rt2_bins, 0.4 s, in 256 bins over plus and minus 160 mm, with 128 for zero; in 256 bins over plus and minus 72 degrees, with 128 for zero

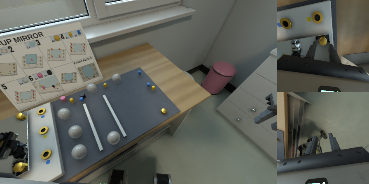R 301 -384 155, 0 0 -100, -38 -92 0, 36. L 211 639 85, 0 0 -100, 97 22 0, 36. Base. Head 5 52. Camera 115 6 509, 61 5 -79, 8 -100 0

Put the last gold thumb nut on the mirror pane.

0 128 128 128 128 128 128 172 148 63 144 128 128 134 172 128 128 128 128 128
